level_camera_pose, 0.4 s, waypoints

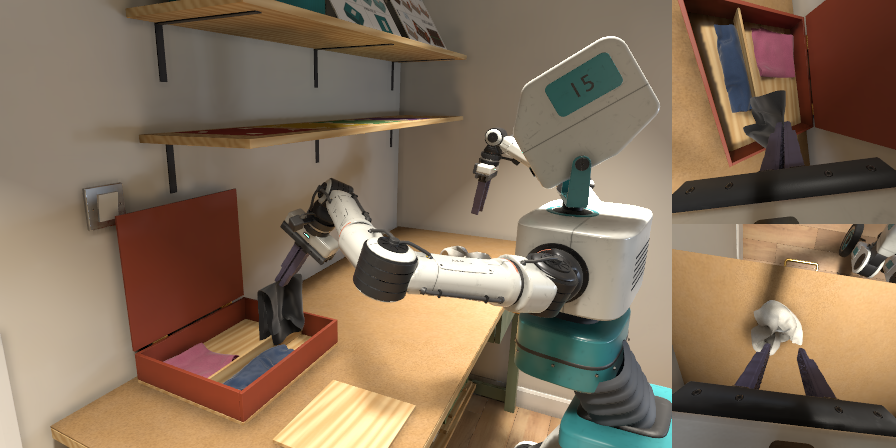R 499 375 1673, -15 98 9, -50 0 -87, 50. L -127 404 1068, -49 82 29, -71 -57 41, 3. Base. Camera 596, 0 25 97, 100 1 0
R625594668485598509450500413050 L468601517451582529429443541003 B500500500

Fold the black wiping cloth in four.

L463605519453584527427446542003
